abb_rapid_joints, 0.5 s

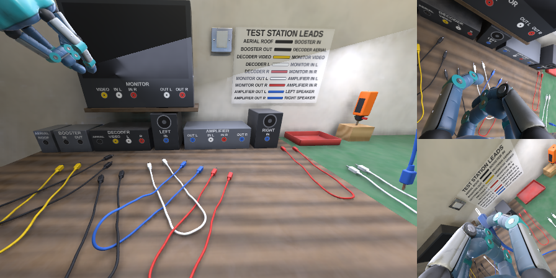R joints 127 75 -60 90 -94 95 43, 473 -300 1452, 84 0 -55, -55 -1 -84, 0, tips 0 16 98, 10 0 122, 0 -16 74, -10 0 121. L joints 75 81 -50 129 -104 70 50, 472 245 1099, 62 -22 -75, 70 -26 66, 0, tips 0 -16 98, 15 0 123, 0 16 74, -15 0 123. Torso joints 427. Base. Head 0 20. Camera 170 0 1060, 94 0 -35, 0 -100 0
T_ROB_R: MoveAbsJ [127.0,75.2,-60.4,89.6,-94.1,95.4,42.5], vmax, fine, tool0;
T_ROB_R: g_MoveTo 0.0;
T_ROB_R: Set_thumb [0.0,15.7,97.8];
T_ROB_R: Set_index [10.1,0.0,121.7];
T_ROB_R: Set_middle [0.0,-15.5,74.2];
T_ROB_R: Set_ring [-9.8,0.0,120.8];
T_ROB_L: MoveAbsJ [74.7,81.3,-50.0,129.3,-103.6,70.2,50.5], vmax, fine, tool0;
T_ROB_L: g_MoveTo 0.0;
T_ROB_L: Set_thumb [0.0,-15.8,97.6];
T_ROB_L: Set_index [14.8,0.0,123.3];
T_ROB_L: Set_middle [0.0,15.7,73.9];
T_ROB_L: Set_ring [-14.8,0.0,123.3];
Set_torso [426.9];
Set_base [0.0,0.0,0.0];
Set_head [0.1,20.1];

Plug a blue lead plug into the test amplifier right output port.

T_ROB_R: Set_thumb [0.0,23.7,85.3];
T_ROB_R: Set_index [-7.5,0.0,111.0];
T_ROB_R: Set_middle [0.0,-17.4,79.7];
T_ROB_R: Set_ring [6.8,0.0,110.7];
T_ROB_L: Set_thumb [0.0,-23.2,85.0];
T_ROB_L: Set_index [15.3,0.0,122.7];
T_ROB_L: Set_middle [0.0,17.3,79.3];
T_ROB_L: Set_ring [-15.3,0.0,122.7];
Set_base [0.1,0.0,0.0];
